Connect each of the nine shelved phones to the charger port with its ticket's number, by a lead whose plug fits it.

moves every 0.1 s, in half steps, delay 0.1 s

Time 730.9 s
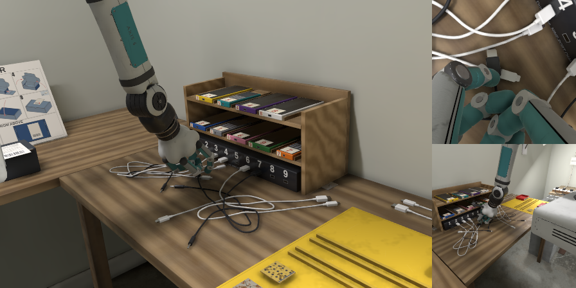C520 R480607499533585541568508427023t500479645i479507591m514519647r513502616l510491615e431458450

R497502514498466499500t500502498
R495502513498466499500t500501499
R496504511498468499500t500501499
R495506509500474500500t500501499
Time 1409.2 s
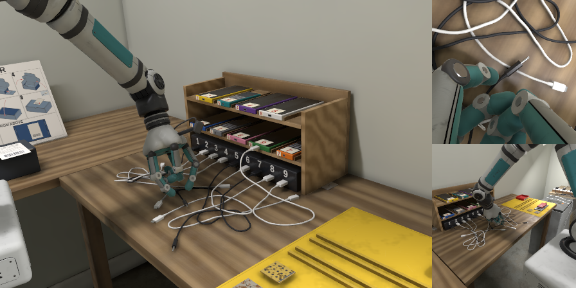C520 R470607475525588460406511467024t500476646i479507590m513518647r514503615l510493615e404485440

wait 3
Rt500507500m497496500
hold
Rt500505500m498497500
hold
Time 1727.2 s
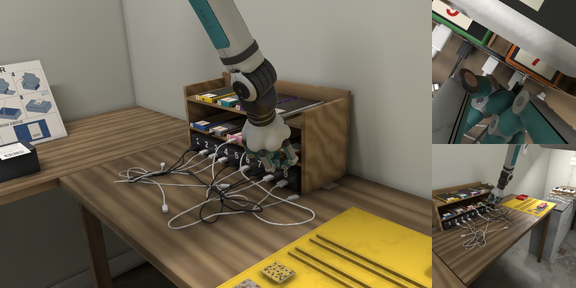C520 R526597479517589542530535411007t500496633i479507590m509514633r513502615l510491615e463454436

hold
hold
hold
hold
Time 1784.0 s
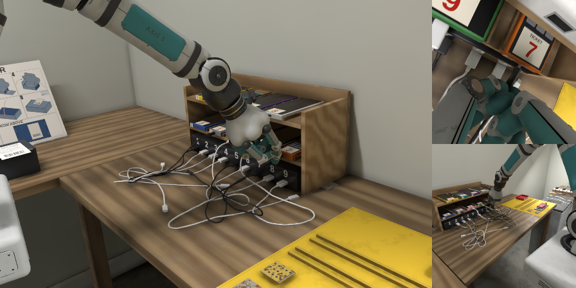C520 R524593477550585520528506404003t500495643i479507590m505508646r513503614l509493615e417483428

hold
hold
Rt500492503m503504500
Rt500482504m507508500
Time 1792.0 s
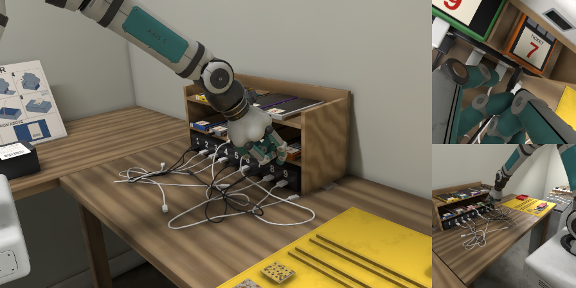C520 R525593477547585522531508405022t500478645i479507590m512517647r513503614l509492616e418483428

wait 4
Rt500502499r499496496l502504496
hold
hold
Rt500502501m498498500r499496496l502504496
hold
Rt500502501
Rt500502501m499498500
Rt500502501m499498500
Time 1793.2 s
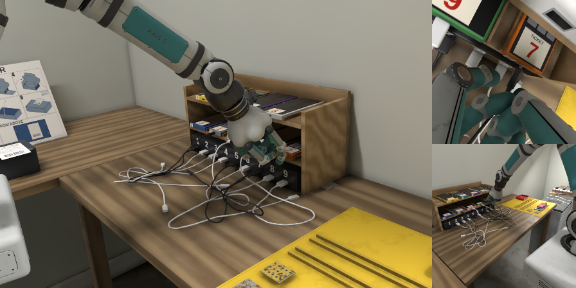C520 R525593477547585522531508405019t500480647i479507590m510515647r513503615l509492616e418483428

Rt500502501m499498500
Rt500503501m499498500
Rt500504500m499498500
Rt500505499m498498500
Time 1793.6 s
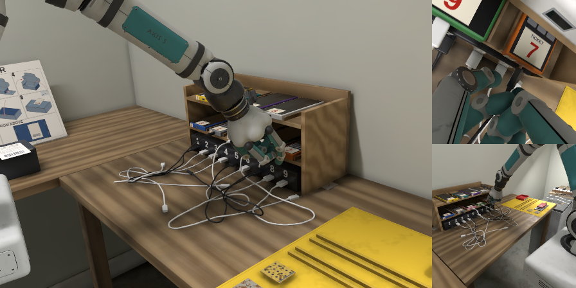C520 R525593477547585522531508405015t500483648i479507590m509513647r513503615l509492616e418483428

Rt500507498
Rt500507497m498498500
Rt500507497
Rt500507497m499498500
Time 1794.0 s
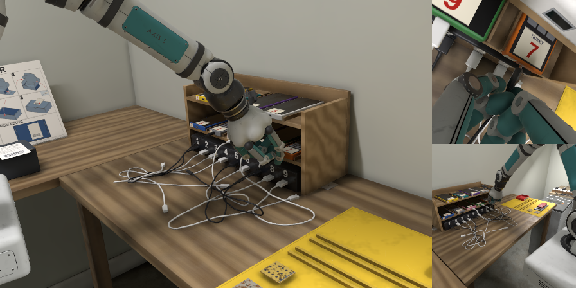C520 R525593477547585522531508405008t500491645i479507590m508511647r513503615l509492616e418483428

Rm498497499
Rt500507496
Rt500507496m498496498
Rt500508495
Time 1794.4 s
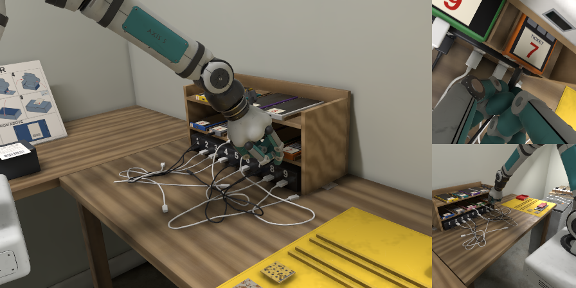C520 R525593477547585522531508405006t500494644i479507590m507511648r513503615l509493616e418483428

hold
Rt500507496
hold
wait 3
R499498497499500497500
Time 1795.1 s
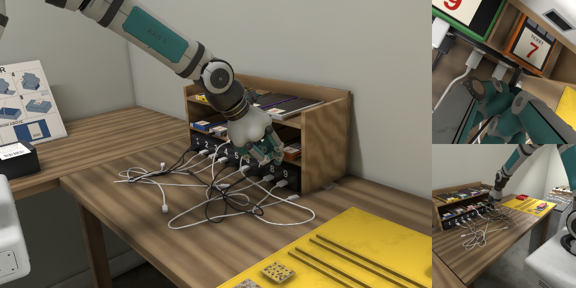C520 R525593477547585522531508405005t500495644i479507590m507511648r513504615l509493616e418483428

R501498498
R500498500498498499500
R501498498498498499500
R501498498
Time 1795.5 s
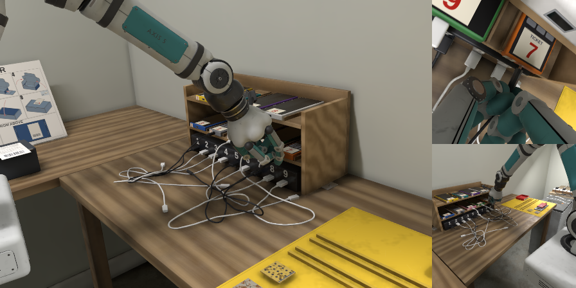C520 R525593477548585522532506405005t500496644i479507590m507511648r513504615l509493616e418483428

R503498499499498497500
hold
hold
hold
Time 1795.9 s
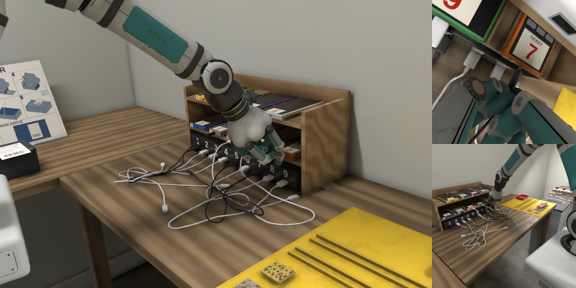C520 R525593477549584522533505406005t500496644i479507590m506512648r513504615l509493616e418483428

Rt500498502r497485487l507512484
Rt500499500
Rt500501497
Rt500503495r497485487
Rt500505494
Rt500508492
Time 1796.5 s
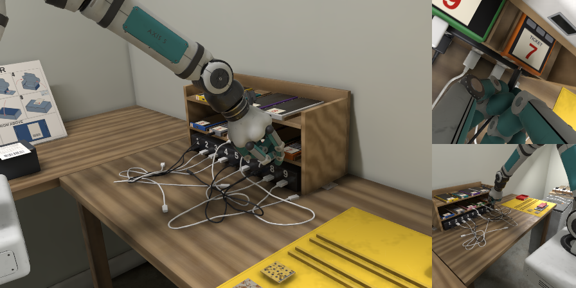C520 R525593477549584522533505406005t500495642i479507590m506511647r513503614l509493616e418483428

Rt500510492m497493498
Rt500511491m495487495
Rt500512490m496485494
Rt500511490m497482492
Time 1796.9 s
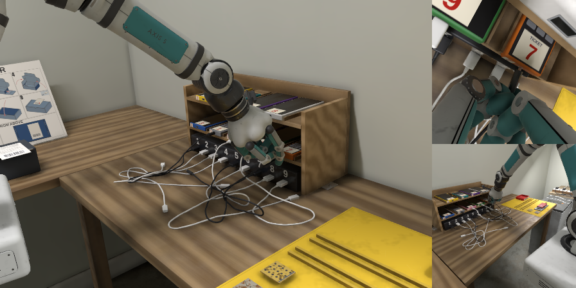C520 R526593477549584522533505406003t500498639i479507590m505512648r513503614l509493616e418483428

Rt500511490
hold
hold
hold
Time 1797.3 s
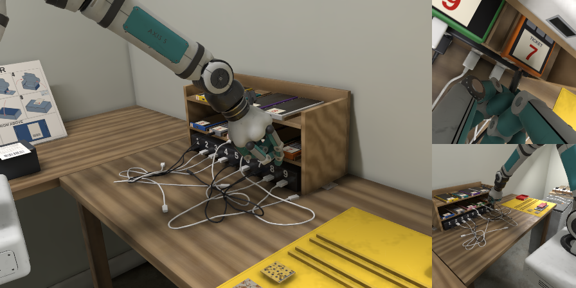C520 R526593477549584522533505406002t500499638i479507590m505510648r513503614l509493616e418483428

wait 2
R500498500498500499500
R502498501497500498500
R501496503497498498500
R502496501497498496500
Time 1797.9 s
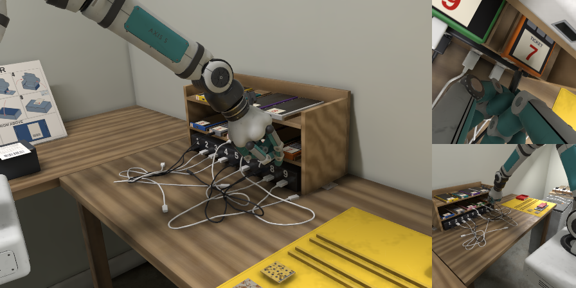C520 R526593477550585520533503406001t500499637i479507590m504510648r514503614l509493615e418484429

R503496502
R504496505497500496500
R504496505497498496500
R504496505497498496500
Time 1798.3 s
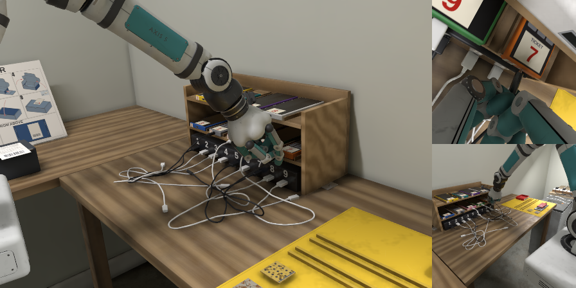C520 R526593478551584518533500406001t500500636i479507590m504511648r513503614l509493616e418484429

R505496503497498496500
R506496506497498496500
R506496506497498496500
R508496507t500498505
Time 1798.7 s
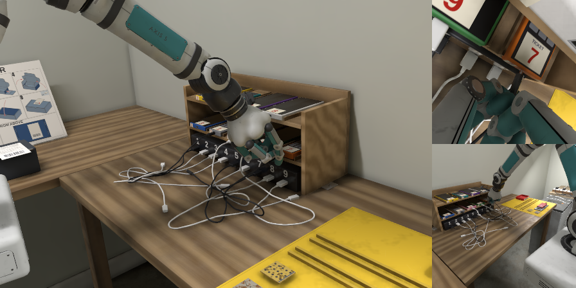C520 R526593478552584517534498406001t500500636i479507590m503511648r513503614l509493616e418484430

hold
hold
Rt500502500
Rt500505497r497485486
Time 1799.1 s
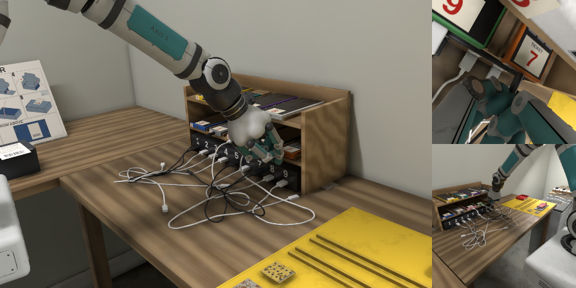C520 R527593479553583516534497406001t500497641i479507590m503509647r513503614l509493616e418484430

Rt500507494
hold
Rt500502499r499495496l502505495
R503496499503500499500t500503498
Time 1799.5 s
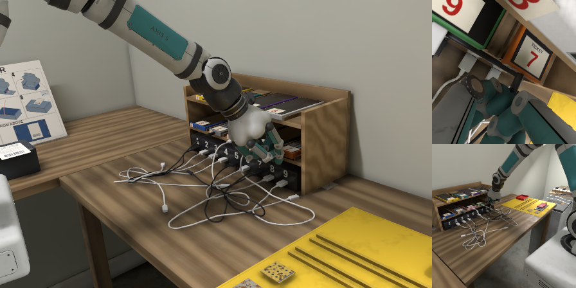C520 R527593479553583517534497406001t500498640i479507590m503509647r513503614l509493616e418484430

R501496498505500503500t500504498
R499496497507500504500t500507496l502505495
R498496499507498504500
R497496498507498504500t500505497
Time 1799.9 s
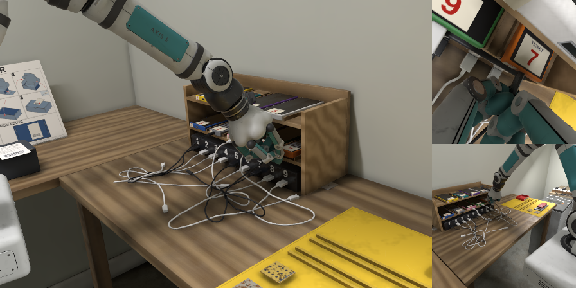C520 R526593478551584519534501406000t500498641i479507590m504506647r513503614l508493616e418484429

R497496496505500503500t500501499m499492496
R497496496503500502500
Rt500501499
R498498499l502505495
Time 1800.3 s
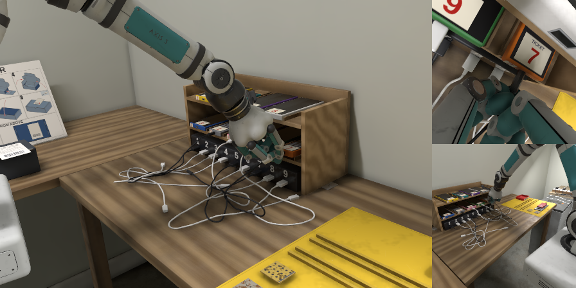C520 R526593478549584522535505406000t500497641i479507590m505506647r513503614l508493616e418484428

Rm498492496
hold
Rt500495502m502502501
hold
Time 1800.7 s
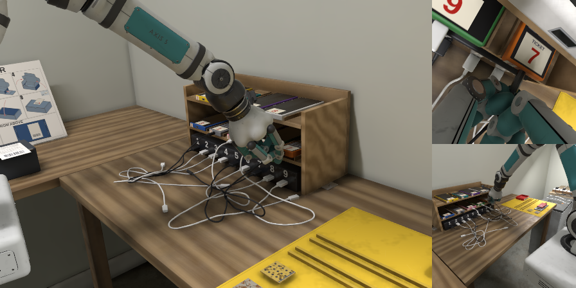C520 R526593478549584522535505406001t500496641i479507590m505506647r513503614l508492616e418484428

Rm502502501
Rt500495501m502502500
Rt500495501m502502500
Rt500495501m503502500
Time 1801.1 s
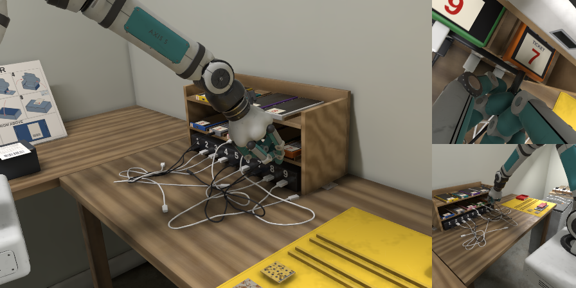C520 R526593478549584522535505406008t500489644i479507590m507510648r513503615l508493616e418484428

Rt500495501m503501500
Rt500495501m504501500
Rt500495501m503501500
Rt500495501m503502500
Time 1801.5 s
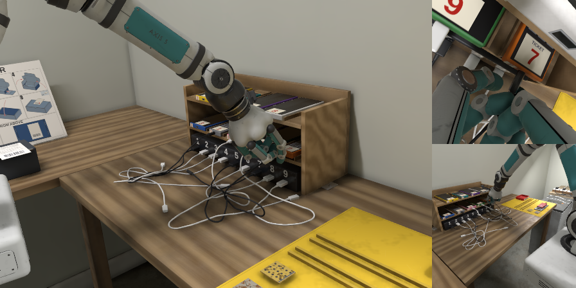C520 R526593478549584522535505406014t500484645i479507590m510511648r513503615l508493616e418484428

Rt500495501m501503500
Rt500495501m500503500
Rt500495501m500503500
Rt500495500m501503500
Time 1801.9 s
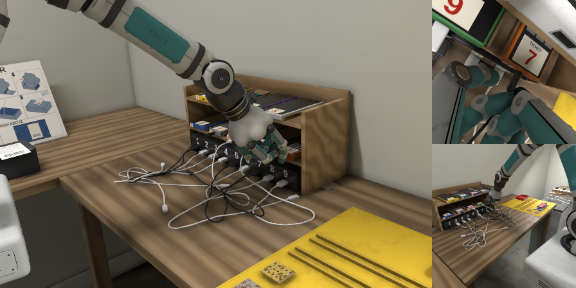C520 R526593478549584522535505406021t500477646i479507590m511515648r513503615l508493616e418484428

R497496496t500487499m506508499r497485486l507512485
R491488491503498504500t500488499m506508499
R484480484506496506500
R480476482508496507500l507512485
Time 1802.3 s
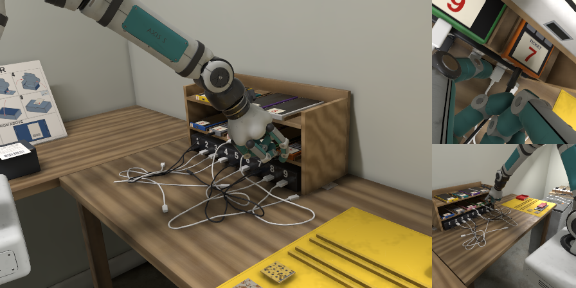C520 R524591477547585525536507407035t500464645i479507590m516522647r513502614l508493616e416482427

R480478482506496506500
R488486489505498503500
R496494495t500499501
hold
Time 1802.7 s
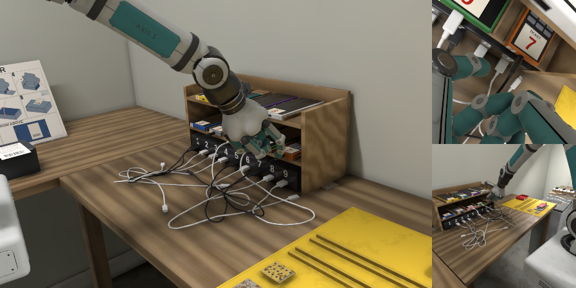C520 R522588475544585529537512408037t500463645i479507590m517523647r513502614l508493616e414481424

hold
hold
hold
R501496489503502504500
R506494481506506510500
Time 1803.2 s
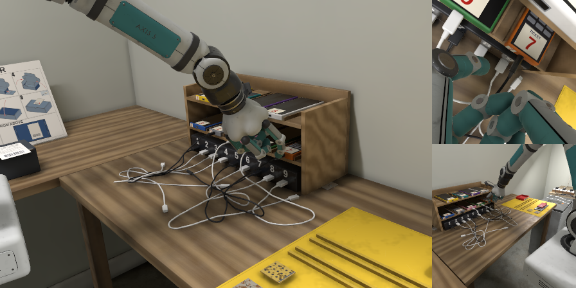C520 R522588475544585529537512408037t500462646i479507590m517523647r513502614l508493616e414481424

R509492471512510516500
R513490464514512519500
R514492462515514522500
R513500464518512521500
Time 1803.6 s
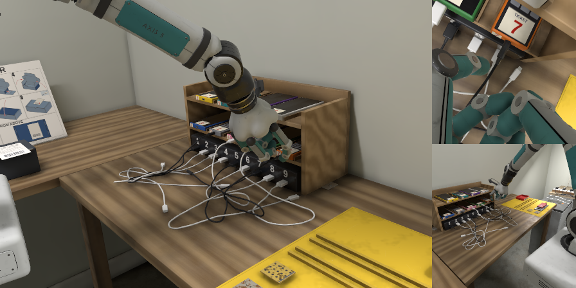C520 R524587467534588534525526407037t500462646i479507590m517523647r513502614l508493616e418482421

R511518472519510520500
R510536478519506520500
R509548480518504521500
R508550482519504520500
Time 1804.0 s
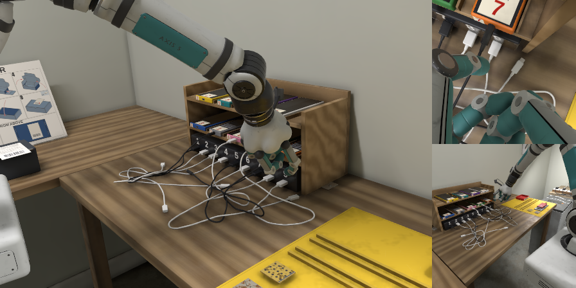C520 R526592463524587543516540410037t500462646i479507590m517523647r513502614l508493616e424485419

R506542485516504516500
R504530489512502511500
R500514496
hold
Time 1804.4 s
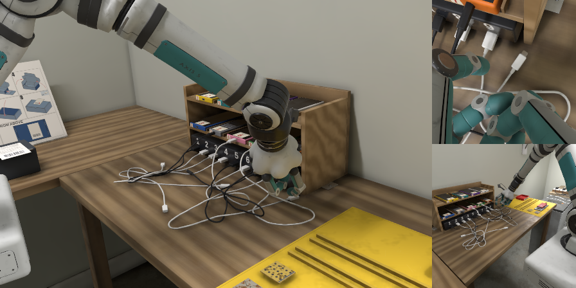C520 R528601461515584552509551414037t500462646i479507590m517523647r513502614l508493616e433492417

hold
hold
Rt500513500m494491500
Rt500513504
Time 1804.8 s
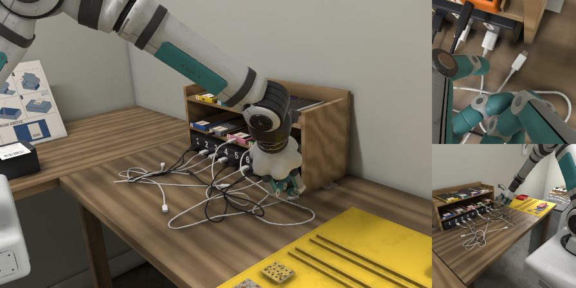C520 R528601461515584552509551414037t500463646i479507590m517523647r513502614l508493616e434492417

Rt500514503m494492500
Rt500518499m494492500
Rt500515497m494492499
Rt500511497
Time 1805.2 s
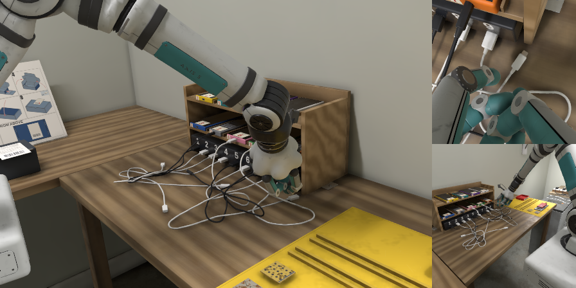C520 R528601461515584552509551414012t500486648i479507590m509512648r513502614l508493616e434492417

Rm497496499
Rt500502499
hold
hold
R509506496t500501500
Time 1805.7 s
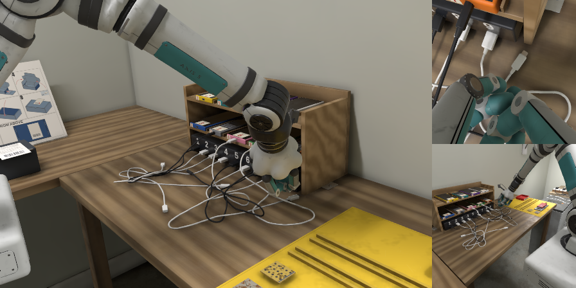C520 R528601461515584552509551414006t500491646i479507590m506508647r513502614l508493616e434492417

R522514494498502499500
R532522492495502497500
R536524493493502496500
R526526494
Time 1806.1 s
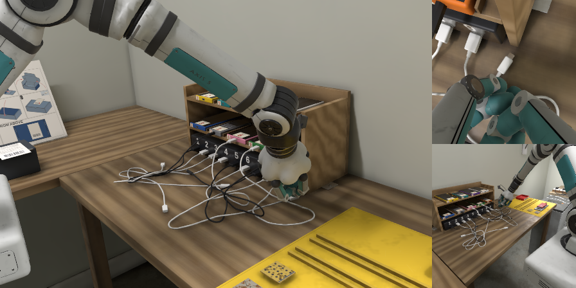C520 R534606459517586549509548413005t500491646i479507590m506508647r513502614l508493616e439496418

R513522498
R504516497
R497512496
R491506491
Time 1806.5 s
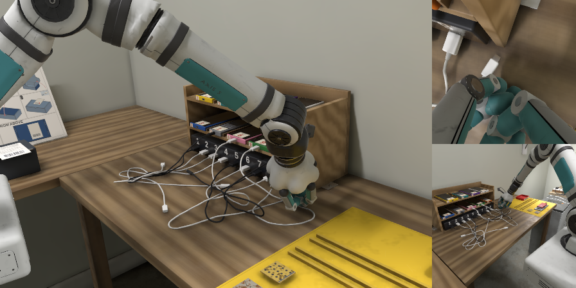C520 R536610459517586548509548412005t500492646i479507590m506508647r513502614l508493616e441499418

R485500482
R478498474
R473498471
R470498467
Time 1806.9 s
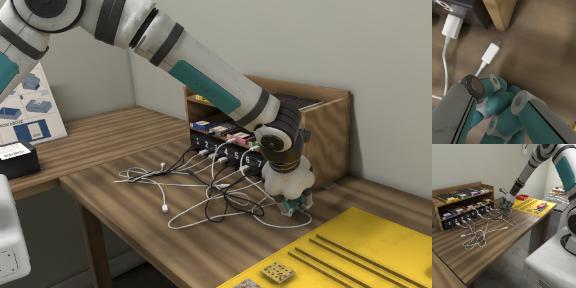C520 R533610455517586548509548412005t500492646i479507590m506508647r513502614l508493616e440497416

R471498466
R470498467
R472498468
R478498474
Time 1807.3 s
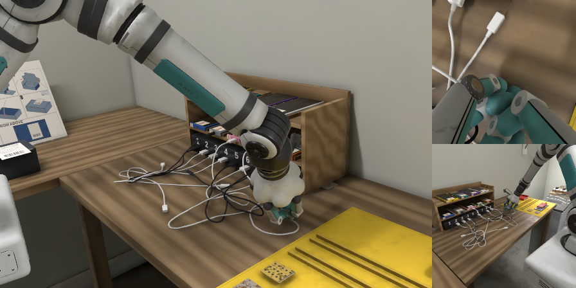C520 R526610447517586548509548413005t500492646i479507590m506508647r513502614l508493616e435493412

R484494487
R493490505503496499500
R501482523505492498500
R504478541509490500500
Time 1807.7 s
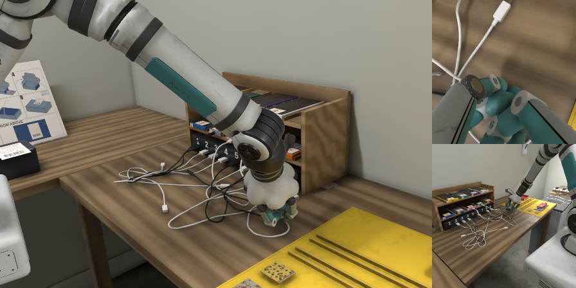C520 R524609446517585550511549413005t500492646i479507590m506508647r513502614l508493616e434492412

R505478553513486501500
R505486560515486502500
R506496558513488501500
R507502554512488500500
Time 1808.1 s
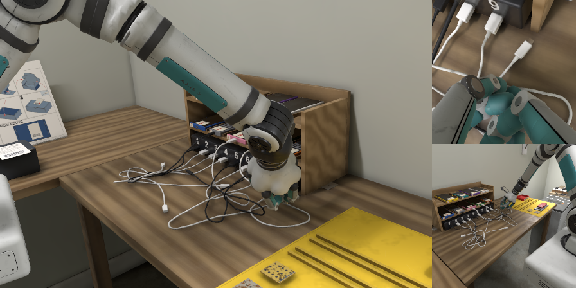C520 R525605459511580559518557420005t500492646i479507590m506508647r513502614l508493616e436494414

R506508547509490500500
R504514530
R501516514
R500512504
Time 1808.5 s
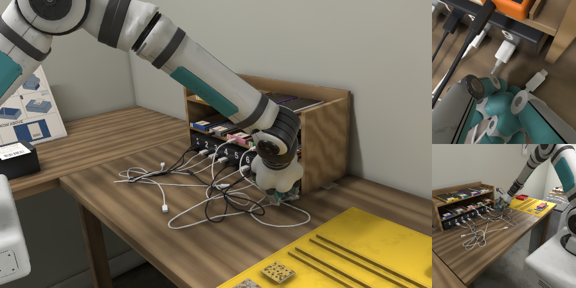C520 R527608468507577563522560424005t500492646i479507590m506508647r513502614l508493616e441499418

R502510501
R506506494498504499500
R508500486497508498500
R512496479492514498500
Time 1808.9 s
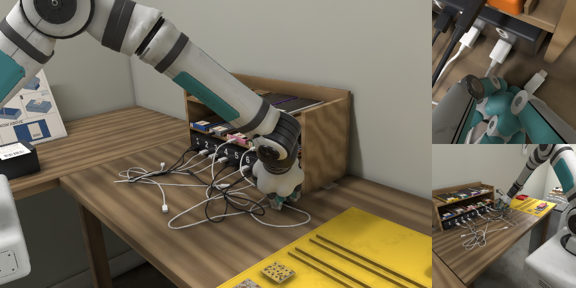C520 R528610467510578562521559422005t500492646i479507590m506508647r513502614l508493616e442499418

R514498476488518498500
R509498475488518498500
R506498473488520498500
R504498472488520498500
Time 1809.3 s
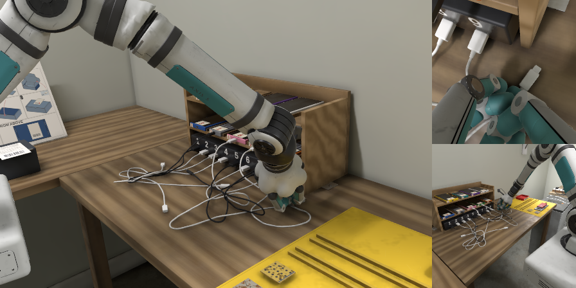C520 R531610462518582554511553416005t500492646i479507590m506508646r513502614l508493616e440497418

R501498473488518498500
R501492482489514499500
R497484489489512499500
R495472488484512500500
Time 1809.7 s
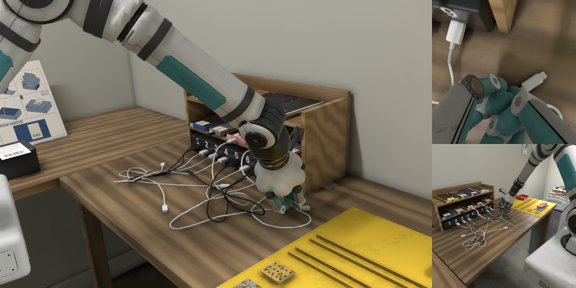C520 R531609457526587543500544410005t500492646i479507590m506508646r513502614l508493616e435493418

R492458486481514501500
R492460486481514501500
R493470487486510501500
R498482492493506501500
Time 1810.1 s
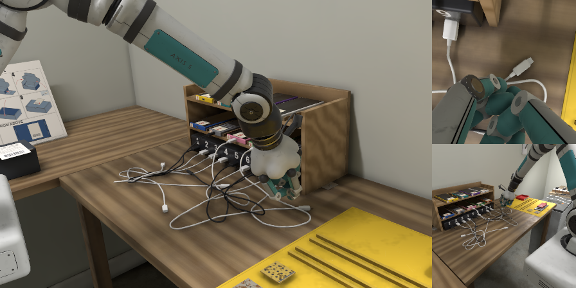C520 R530601453528591529491532406005t500492646i479507590m506508646r513502614l508493616e429488419

hold
hold
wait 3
R497500501
hold
